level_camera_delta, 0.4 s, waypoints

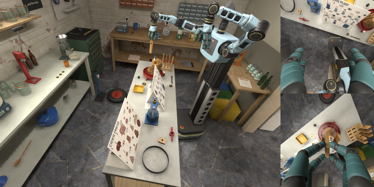R 161 552 1530, 1 100 0, 67 -1 74, 7, tips 19 -11 131, 19 12 131, -19 11 131, -19 -11 131. L 463 376 1006, 0 100 0, -14 0 99, 112, tips 19 66 131, 19 -66 131, -19 -66 131, -19 66 131. Base. Camera 1022, 4 66 75, 100 -6 0

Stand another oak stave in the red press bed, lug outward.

R499498496500500500493t500507497i500486494m500488495r500512495 L501501495500500500500r500500500 B529525535
